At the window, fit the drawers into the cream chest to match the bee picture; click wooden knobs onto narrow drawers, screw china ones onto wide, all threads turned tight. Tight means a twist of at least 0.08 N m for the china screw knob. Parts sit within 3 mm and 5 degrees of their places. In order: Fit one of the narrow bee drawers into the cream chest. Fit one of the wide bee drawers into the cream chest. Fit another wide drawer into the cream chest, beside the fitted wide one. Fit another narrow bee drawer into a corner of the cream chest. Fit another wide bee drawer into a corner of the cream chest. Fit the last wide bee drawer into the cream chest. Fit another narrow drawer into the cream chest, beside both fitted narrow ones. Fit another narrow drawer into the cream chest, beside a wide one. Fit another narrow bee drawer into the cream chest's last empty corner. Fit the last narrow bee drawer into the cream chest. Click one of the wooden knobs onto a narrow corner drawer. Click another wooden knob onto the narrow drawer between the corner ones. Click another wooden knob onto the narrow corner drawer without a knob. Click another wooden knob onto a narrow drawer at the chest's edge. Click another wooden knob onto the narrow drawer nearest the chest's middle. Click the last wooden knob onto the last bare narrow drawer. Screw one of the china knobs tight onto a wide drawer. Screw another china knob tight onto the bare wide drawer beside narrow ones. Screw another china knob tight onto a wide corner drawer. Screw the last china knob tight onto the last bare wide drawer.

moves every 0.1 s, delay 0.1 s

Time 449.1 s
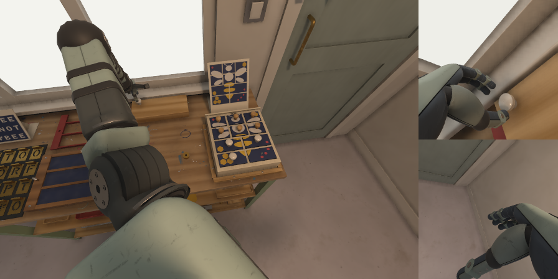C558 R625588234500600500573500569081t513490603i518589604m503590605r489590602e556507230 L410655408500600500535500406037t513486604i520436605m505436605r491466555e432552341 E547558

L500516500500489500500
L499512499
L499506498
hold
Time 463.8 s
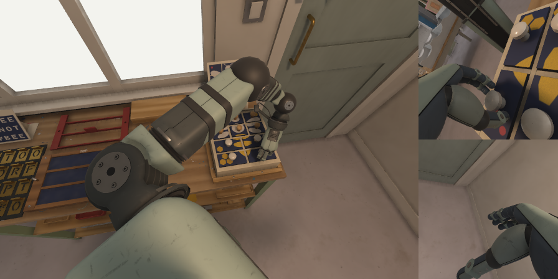C558 R625588233500600500573500569081t513490603i518589604m503590605r489590602e554507229 L548652331500600500525500597040t512487604i520434606m505435605r491466552e515562327 E547558

L499498500500447499500
L499499500500447499500
L499499500500447500500
L499499500500447500500
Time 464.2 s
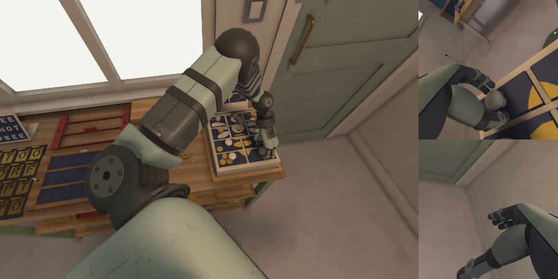C558 R625588233500600500573500569081t513490603i518589604m503590605r489590602e554507230 L548652332500600500450500587040t512487604i520434606m505434605r491466555e507550331 E547558

L499498500501446500500
L499498500501446500500
L499498499501447499500e496485494
L500498499501448499500
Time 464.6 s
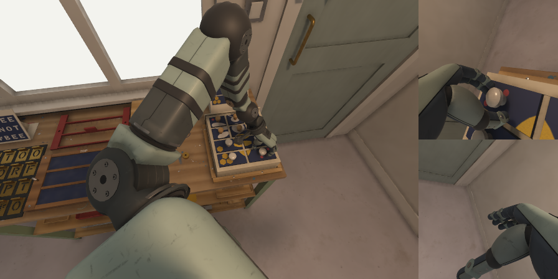C558 R625588233500600500573500569081t513490603i518589604m503590605r489590602e555507230 L548651332500600499404500527040t512487604i520434606m505434605r491466555e502541330 E547558

L500498500501449500500
L501498500501453500500
L501499499501457500500
L501499499500458500500
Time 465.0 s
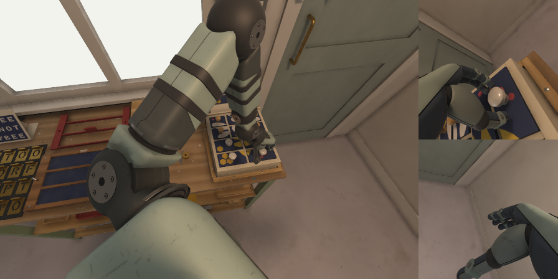C558 R625588234500600500573500569081t513490603i518589604m503590605r489590602e554507230 L548651332500600499410499457040t512487604i520434606m505434605r491466555e507535323 E547558

L501498499501457499500
L500499500501456499500
L500499500501452500500e521516483
L500499500500448500500
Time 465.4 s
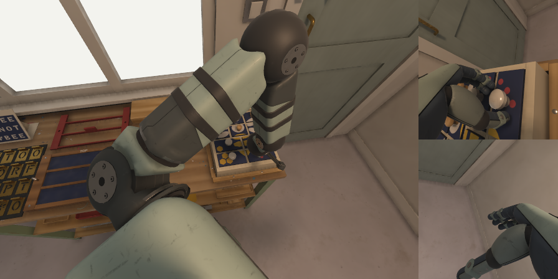C558 R625588234500600500573500569081t513490603i518589604m503590605r489590602e554507230 L548651332501600499451500413040t512487604i520434606m505434605r491466555e518537310 E547558

L500500500500446500500e512525501
L499500499500445500500
L498500500500445501500
L499499499500450501500
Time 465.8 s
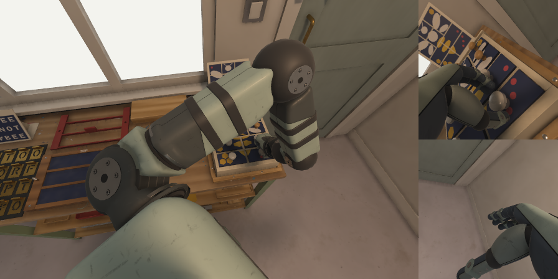C558 R625588234500600500573500569081t513490603i518589604m503590605r489590602e554507230 L548651332501600499524499403040t512487604i520434606m505434605r491466555e523545309 E547558

L499499498500468500500
L499499499500487500500
L498500500
hold
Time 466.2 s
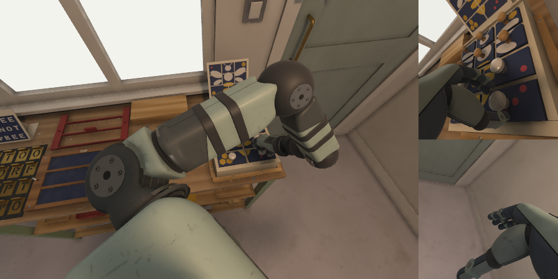C558 R625588234500600500573500569081t513490603i518589604m503590605r489590602e554507230 L548650332501600500567499426040t512487604i520434606m505434605r491466555e526552308 E547558

hold
hold
Lt500496500i500504500m500504500
L500500500t500493500i500507500m500507500
L500500500t500495500i500505500m500505500
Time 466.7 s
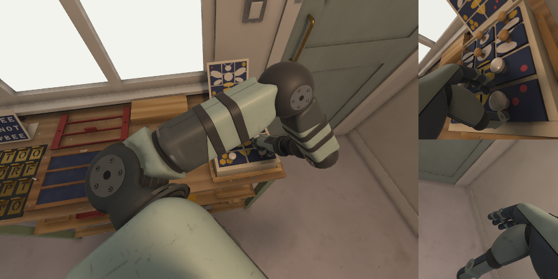C558 R625588234500600500573500569081t513490603i518589604m503590605r489590602e554507230 L548651332500600500567499425039t512486604i520435606m505435605r491466555e526552308 E547558

Lt500496500i500506500m500505500
Lt500496500i500505500m500505500
Lt500496500
L499500500500512500500t500499500i500501500m500501500
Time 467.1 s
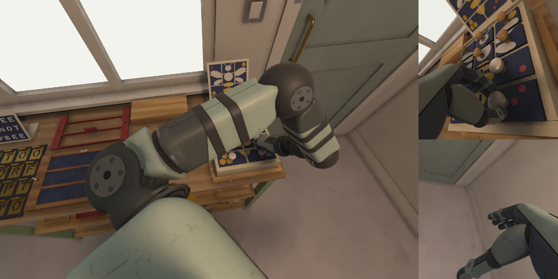C558 R625588234500600500573500569081t513490603i518589604m503590605r489590602e554507230 L548651332500600500566499425026t512481605i520443606m505442605r491466555e526553308 E547558

L499500500500531500500t501488497i499507498m500505498r500500499
L499500500500545499500t502477492i498512496m500510495r500500497
L498500500500550499500t502476492i498512496m500511495
L498500500500550500500t502478493i499512497m500511496
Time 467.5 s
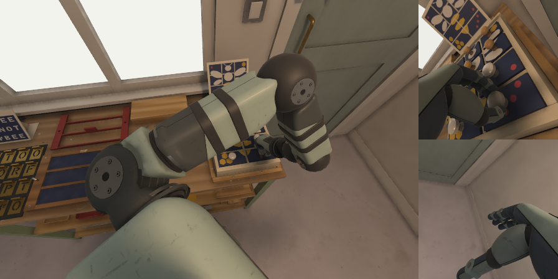C558 R625588234500600500573500569081t513490603i518589604m503590605r489590602e554507230 L548651332500600500535500406022t513478604i520444605m505444605r491466554e524547308 E547558

L498501500500550500500t501480494m500510497r500500498
L498501500500550500500t501481494i499510497m500509497r500500498
L498502500499550500500t501484495i498508497m499508497r500500498
L498502500499550500500t501487497i498507498m499506498r500500498
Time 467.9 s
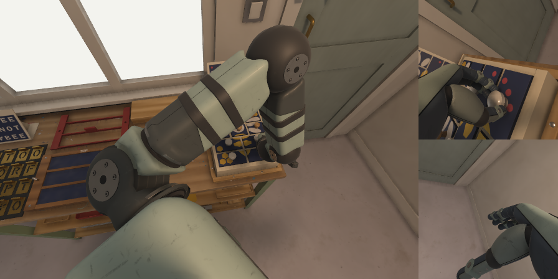C558 R625588234500600500573500569081t513490603i518589604m503590605r489590602e554507230 L548651332500600500464500407021t513478604i521445605m506444605r491466551e519540312 E547558

L497501500499549500500t500489497i499506498m500505498r500499498
L497501501500549500500i499506499r500499498
L498502501500550500500r500499498
L498501501500551500500t500487497i499508498m500507498
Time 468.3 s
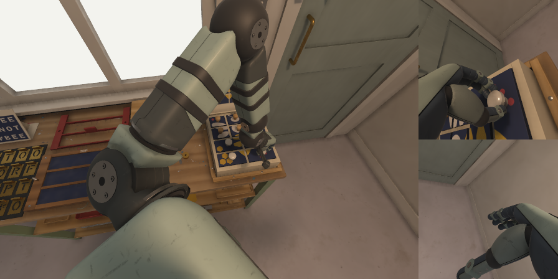C558 R625588234500600500573500569081t513490603i518589604m503590605r489590602e554507230 L548651331500600500412500452022t514478604i520444605m505444605r491465549e505537326 E547558

L499501501499551500500t500486496r500499499
L499501501499552500500t500485496
L499501500499552500500t500486496i498508498
L499502500500552500500
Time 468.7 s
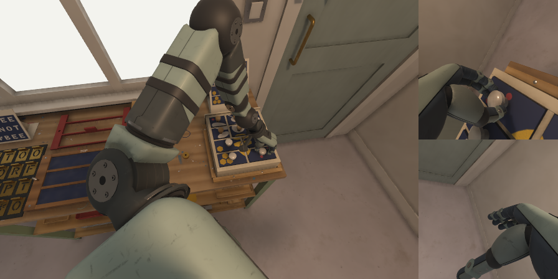C558 R625588234500600500573500569081t513490603i518589604m503590605r489590602e555507230 L549651332500600500403500522021t514479604i521445605m505444605r491464547e498540333 E547558

L499502500500551500500
L499501500500552500500
L500501500500552501500
L500501499500552501500
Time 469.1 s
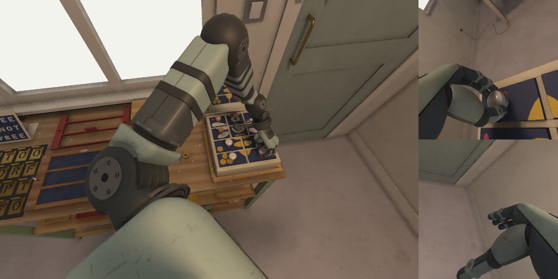C558 R625588234500600500573500569081t513490603i518589604m503590605r489590602e555507230 L549651332502600500450501587022t514479604i520445605m505444605r491464547e506550333 E547558

L499501499500551501500
L499501499500551501500
L499501499500551501500
L499501499501551501500
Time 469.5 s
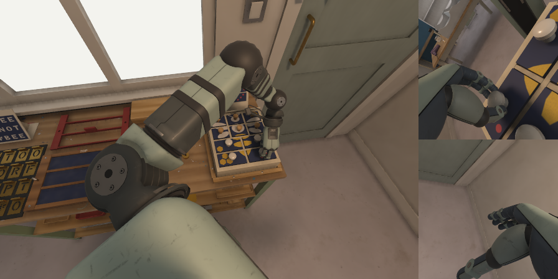C558 R625588233500600500573500569081t513490603i518589604m503590605r489590602e554507230 L548651332502600499511500599022t514479604i520445605m505444605r491464547e512558329 E547558

L499500498501551500500
L499500498501552500500
L500501499501552501500
L500501499501541501500
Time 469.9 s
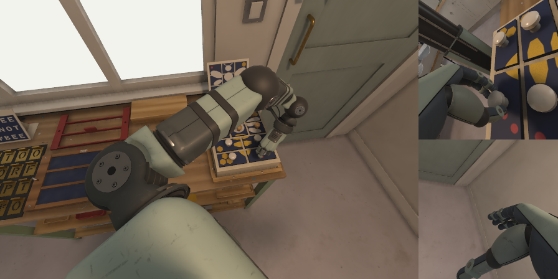C558 R625588233500600500573500569081t513490603i518589604m503590605r489590602e554507230 L548651332502600499574499567022t514479604i520445605m505444605r491464547e521565320 E547558

L500500498500521501500
L499500499500506500500
hold
hold
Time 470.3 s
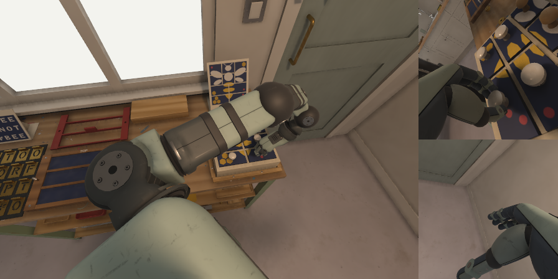C558 R625588234500600500573500569081t513490603i518589604m503590605r489590602e554507230 L548651332501600499593500536022t515479604i520445605m505444605r491464547e526567313 E547558

hold
Lt500493499i500504499m500503499
Lt499500500i500501500m500501500
Lt500501500i500499500m500499500
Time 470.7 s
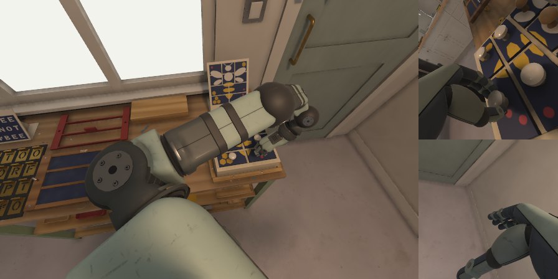C558 R625588233500600500573500569081t513490603i518589604m503590605r489590602e554507230 L548651332501600499593500536023t515480604i520444606m505444605r491464547e526567313 E547558

L499501499501496500500
L499501499501477500500t500501500i499499500m500499500
L498500500500456500500i499499500m500499500
L498499501500445500500t500505500i499495500m500495500
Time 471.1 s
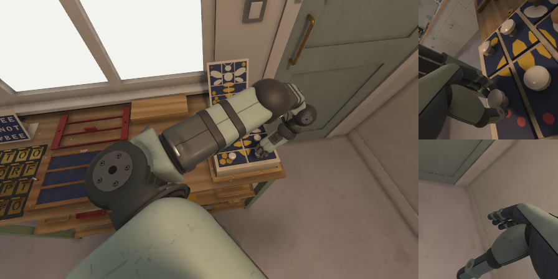C558 R625588234500600500573500569081t513490603i518589604m503590605r489590602e554507230 L548652332501600500584499554026t514481604i520442606m505443605r491464547e524567316 E547558

L497499501499442500500t499508500i500490499m500492500r500501504
L498499500500442500500t499506500i500493499
L498499499500442500500t499502500r500501504
L499499499500443500500t499500500r500501504
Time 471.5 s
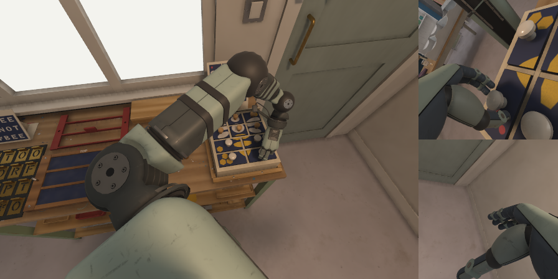C558 R625588233500600500573500569081t513490603i518589604m503590605r489590602e554507229 L548651331500600500516500599040t514487605i520434605m505435605r491465551e514561327 E547558

L499499499500443500500r500501504
L499499500500443500500
L498499500500443500500e476475508
L498499500500443499500r500500501
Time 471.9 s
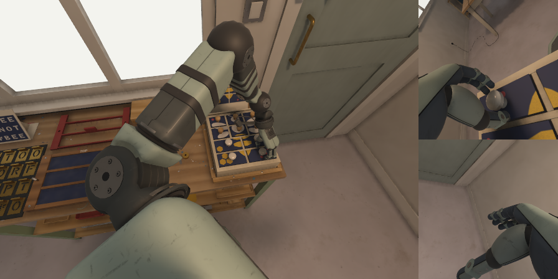C558 R625588233500600500573500569081t513490603i518589604m503590605r489590602e554507230 L548651331500600499431501572040t513487605i520434605m505435605r491466555e502546333 E547558

L499498500501443500500
L500499500501443500500
L500499500501444500500
L500499499501448500500
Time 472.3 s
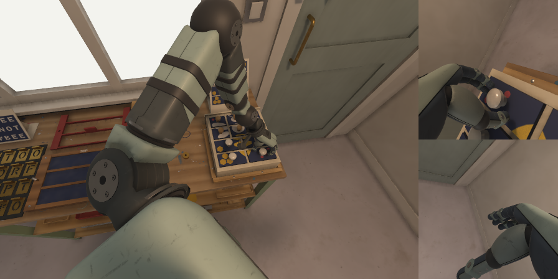C558 R625588233500600500573500569081t513490603i518589604m503590605r489590602e555507230 L548651331500600499400500509040t513487605i520434605m505435605r491466555e498540333 E547558

L500498499501452500500
L500499499501455500500
L501499500501458499500
L502498500501459499500
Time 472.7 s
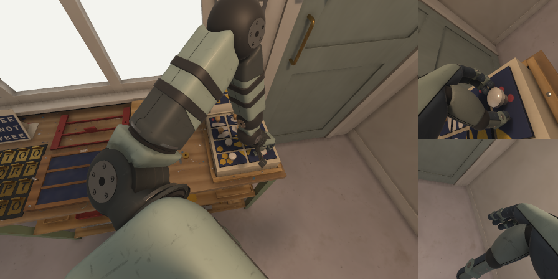C558 R625588234500600500573500569081t513490603i518589604m503590605r489590602e554507230 L548651331500600499417499444040t513487605i520434605m505435605r491466555e506536325 E547558

L501499499500457500500
L500499499500453500500
L500500500500449500500
L500499500501445501500
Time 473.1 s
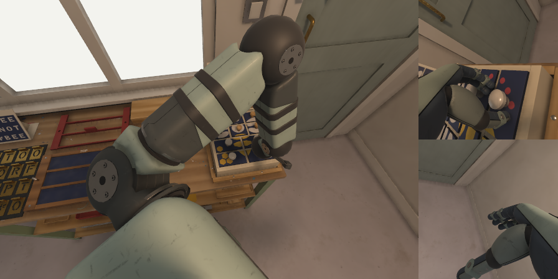C558 R625588234500600500573500569081t513490603i518589604m503590605r489590602e554507230 L548651332501600499465499406040t513487605i520434605m505435605r491466555e518538313 E547558

L500500499500442501500
L499500499500442501500
L499500499500450500500
L499500499500472500500
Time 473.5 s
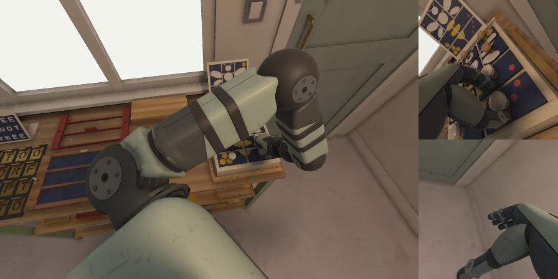C558 R625588234500600500573500569081t513490603i518589604m503590605r489590602e554507230 L548651332501600499544499410040t513487605i520434605m505435605r491466555e525546307 E547558

L498500499500491500500
hold
L498500499500500500500
hold
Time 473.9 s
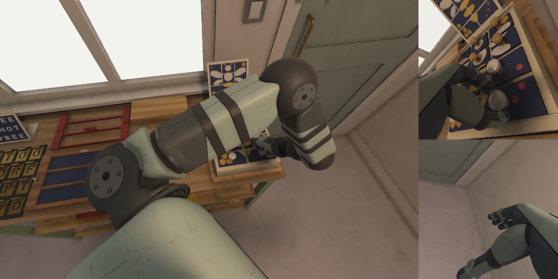C558 R625588233500600500573500569081t513490603i518589604m503590605r489590602e554507230 L548651332501600500557499418040t513487605i520434605m505435605r491466555e526550306 E547558

hold
hold
Lt500499500m500501500
L499499500t500495500i500504500m500504500
L500499500t500492500i500507500m500508500
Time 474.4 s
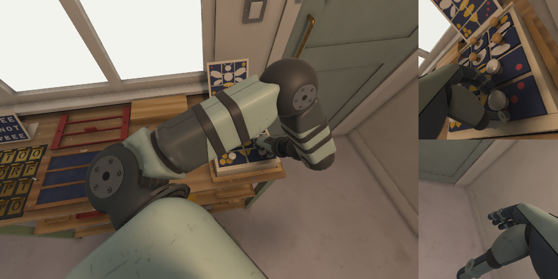C558 R625588234500600500573500569081t513490603i518589604m503590605r489590602e554507230 L548651332501600499558499418040t513487605i520434605m505435605r491466555e526550306 E547558

Lt500495500i500510500m500505500
L499500501500501500500t500496500i500504500m500505500
L499500501t500496500i500503500m500504500
L499500500500502500500i500503500
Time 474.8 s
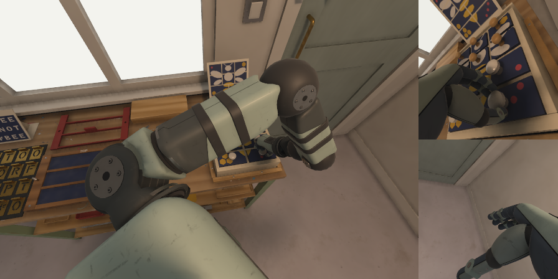C558 R625588234500600500573500569081t513490603i518589604m503590605r489590602e554507230 L548651332501600500557499418027t513481605i520442605m505441605r491466555e526550306 E547558

L499500500500517500500t500490497i500504499m500504498r500500499
L499500500500537500500t502477492i499510497m500511495r500500497
L499500500500549499500t503470488i498513496m499514494
L498500500500552499500t502476491i499510497m499512495
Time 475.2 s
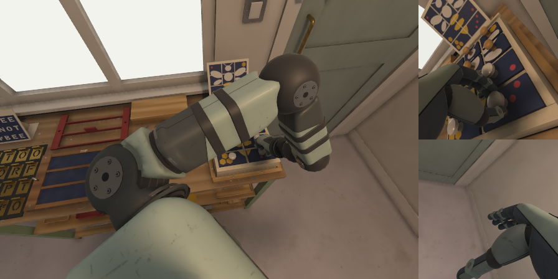C558 R625588234500600500573500569081t513490603i518589604m503590605r489590602e554507230 L549651332500600500526500403021t513478604i520444605m505443605r491466554e524545306 E547558

L498500500500553500500t502473490i498512497m500514495r500500498
L498500500500553500500t501476491i499511497m500513495r500500498
L498501501499552500500t501478492i499510497m500511496r500500498
L498501501499551500500t501481494i499508498m500510497r500500498
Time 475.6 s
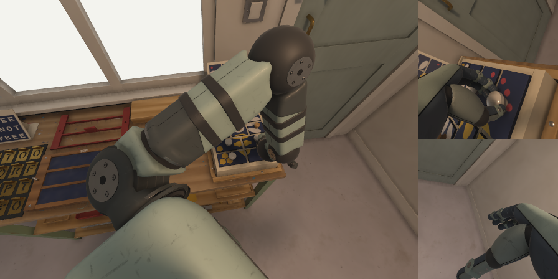C558 R625588234500600500573500569081t513490603i518589604m503590605r489590602e554507230 L549651332500600500461500408021t514477604i520445605m505444605r491466551e519539311 E547558

L498501501500550500500t500483495i499507498m500509497r500499498
L498501501500549499500t500485496i499506499m500508498r500499498
L498501502499551499500t500486496i499506499m500507498r500499498
L499501502499553500500t500487497i499505499r500499498
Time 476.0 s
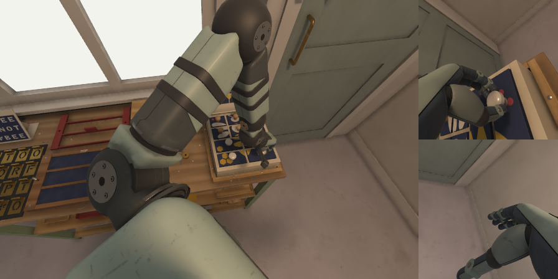C558 R625588234500600500573500569081t513490603i518589604m503590605r489590602e555507230 L549651331500600500406500465021t514478604i520444605m505444605r491465549e503537328 E547558

L499502501500554500500t499488497m500506498
L499502501500554499500t499488497i499504499r500499499
L499501501500554500500t499488497
L500501501500554500500
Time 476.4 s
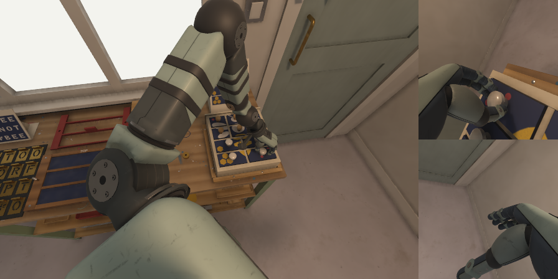C558 R625588234500600500573500569081t513490603i518589604m503590605r489590602e555507230 L549651332501600500405501530022t515478604i520444605m505444605r491464547e500541332 E547558

L500501500500554500500
L500501500500554500500t498487496i499505498m500506498
L500502499500554501500
L500501499500554501500t498486496i499506499m500507498
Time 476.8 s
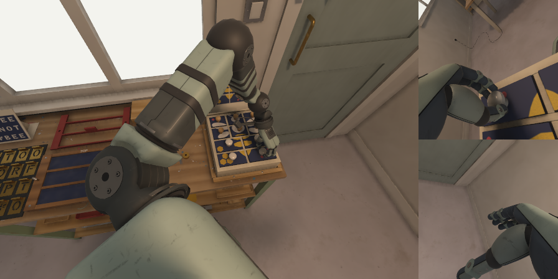C558 R625588234500600500573500569081t513490603i518589604m503590605r489590602e555507230 L549651332502600500452501588022t516478604i520444605m505444605r491464547e506550332 E547558

L500500499500554500500t499483495i499507498m500508497
L500500498500554500500t499479493i499509497m500510496
L500501498501554500500t499480494
L500501498501554500500i498508498m500509497
